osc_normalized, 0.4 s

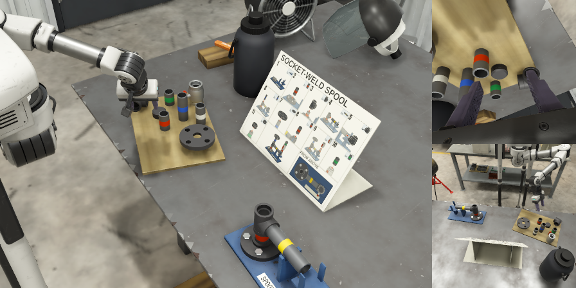R 632 165 140, 32 35 -88, -75 66 -1, 61. Base. Camera 13 -904 1045, 48 58 -66, 76 -65 -1

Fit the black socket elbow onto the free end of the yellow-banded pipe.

[0.098, 0.567, -0.221, 0.035, -0.017, -0.082, -0.11, 0.000, 0.000, 0.000]
